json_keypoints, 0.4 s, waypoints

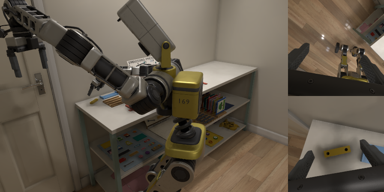R 682 -338 86, 57 -4 -82, -6 -100 0, 100. L 458 316 441, 0 0 -100, 0 -100 0, 110. Base. Camera -202 864 622, 34 -86 -38, -93 -35 -5
{"right": {"points": [612.8, -334.2, 184.3, 685.1, -278.7, 85.9, 678.0, -398.2, 86.1]}, "left": {"points": [458.2, 316.3, 561.4, 458.2, 251.3, 441.4, 458.1, 381.3, 441.4]}, "base": [0.0, 0.0, 0.000]}

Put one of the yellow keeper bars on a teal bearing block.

{"right": {"points": [613.3, -330.2, 116.4, 684.6, -273.5, 18.0, 679.6, -393.1, 18.2]}, "left": {"points": [458.2, 316.2, 561.5, 458.2, 251.1, 441.5, 458.1, 381.1, 441.5]}, "base": [0.0, 0.0, -0.001]}
